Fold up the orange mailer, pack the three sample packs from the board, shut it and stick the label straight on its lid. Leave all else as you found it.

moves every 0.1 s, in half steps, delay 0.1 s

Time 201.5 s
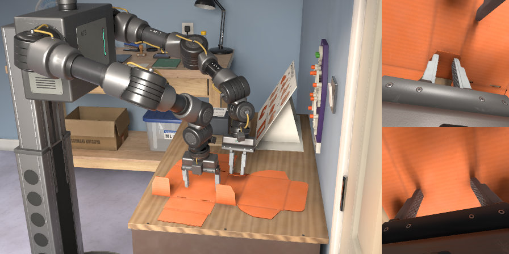C521 R504694615506598520596500471096e466591563 L534690630493597478404499529028e498596684

L504514498
hold
L503508499
L501506503
L483500515502500501500
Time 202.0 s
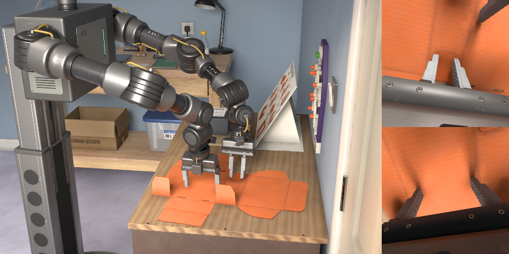C521 R504694615506598520596500471096e466591563 L534692630494597479404500529028e497596684

L460490532504500500500
L447480544506500499500
L442476553508500498500e540464578
L440482563513500499500
L441488576517500496500
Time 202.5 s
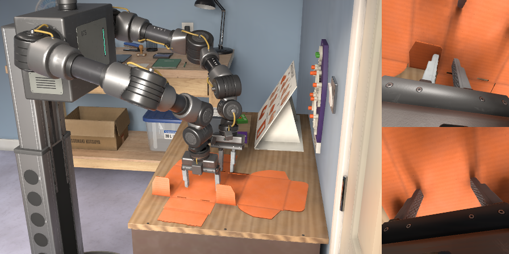C521 R504694615506598519596500471096e466592563 L522688639496598483404501529028e507589703

L446496584519500496500
L450502592519500496500
L451506594521500497500
L448508595521502497500
L443514587522504495500e503500521
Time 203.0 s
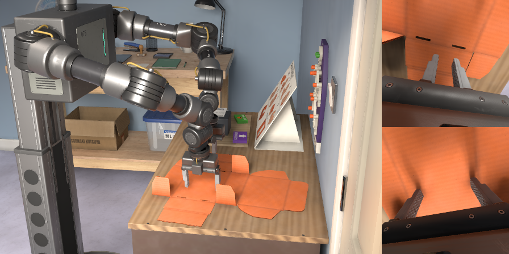C521 R504694615506598520596500471096e466591563 L508686661500600499404500529028e510587715

L442520582519504496500e501504510
L449520567517504496500
L462516552514504497500
L478510526
L493506510
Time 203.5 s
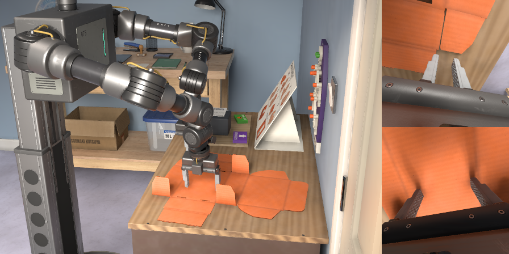C521 R504694615506598520596500471096e466591563 L495690679505599512405501532028e510589717

hold
L504504498502500501500
L504504498
hold
L503508499
